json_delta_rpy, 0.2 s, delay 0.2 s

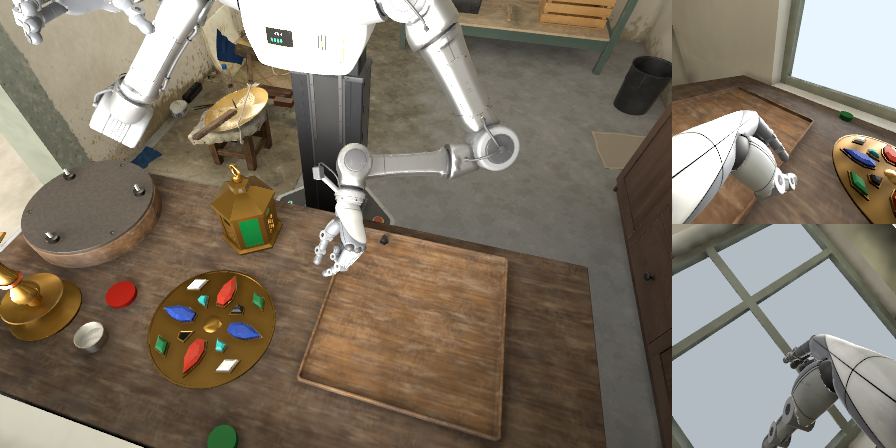R 593 -76 590, 73 67 -13, 67 -69 28, 104, tips 9 -10 133, 25 112 135, 7 113 135, -11 113 131. L 537 177 66, 50 -46 -74, -66 -75 2, 10, tips 15 -32 134, 17 -69 135, 7 -47 80, -11 -43 71. Base. Camera 995 356 806, -60 -19 -77, -28 96 -2

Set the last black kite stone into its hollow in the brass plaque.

{"right": {"position": {"x": 0.4, "y": -0.1, "z": -0.2}}, "left": {"position": {"x": -37.7, "y": 27.8, "z": -4.9}, "rotation": {"roll": 4.3, "pitch": 5.3, "yaw": 4.3}, "grip": 0.09}}
